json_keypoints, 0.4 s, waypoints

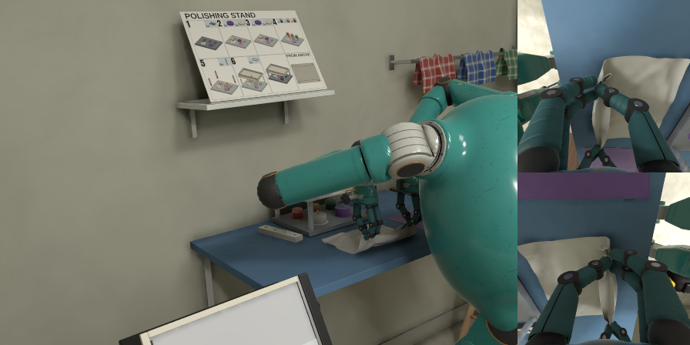R 312 -41 58, 2 0 -100, -100 -1 -2, 0, tips 0 3 143, 12 16 145, -12 14 146. L 308 140 62, 1 -1 -100, 100 -1 1, 0, tips 0 -3 143, 12 -17 146, -12 -15 146. Base. Camera -725 1092 558, 84 -50 -21, -52 -85 -7
{"right": {"points": [309.7, -41.2, 178.2, 322.1, -41.3, 58.4, 302.1, -41.6, 58.0], "thumb": [0.0, 2.9, 142.9], "index": [11.5, 16.3, 145.3], "middle": [-11.5, 14.4, 145.7]}, "left": {"points": [307.0, 141.7, 181.6, 318.5, 140.3, 61.7, 298.5, 140.5, 61.5], "thumb": [0.0, -3.4, 143.2], "index": [11.5, -17.1, 145.7], "middle": [-11.5, -15.1, 145.9]}, "base": [0.0, 0.0, 0.000]}

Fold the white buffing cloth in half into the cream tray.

{"right": {"points": [339.7, -42.2, 208.3, 349.6, -42.0, 88.3, 329.6, -42.1, 88.3], "thumb": [0.0, 6.8, 140.9], "index": [11.5, 13.4, 144.2], "middle": [-11.5, 9.0, 143.8]}, "left": {"points": [337.3, 140.4, 211.4, 346.8, 139.3, 91.4, 326.8, 139.5, 91.5], "thumb": [0.0, -7.3, 140.5], "index": [11.5, -13.4, 144.2], "middle": [-11.5, -11.5, 144.3]}}
